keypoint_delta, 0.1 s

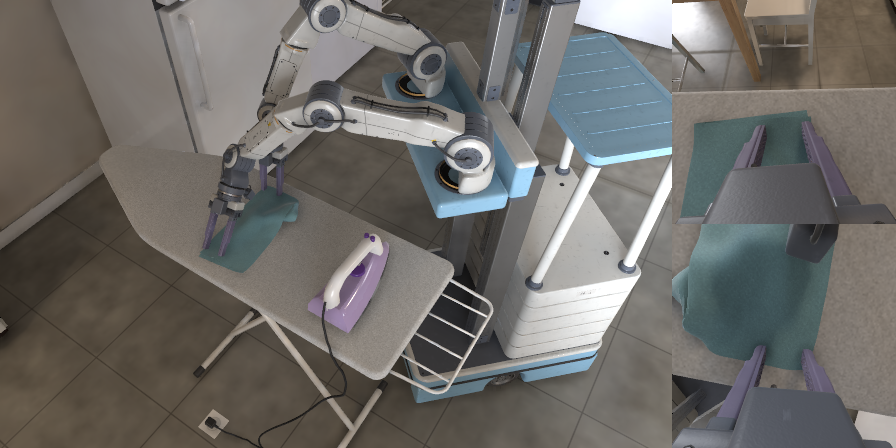R -216 1141 1152, -9 98 -18, -89 0 46, 40. L -350 1139 935, -32 74 -58, -87 1 49, 40. Camera 2035, -2 75 66, 100 3 0

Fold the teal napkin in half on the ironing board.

R499504501497500500506500496 L500503500505500497496500502
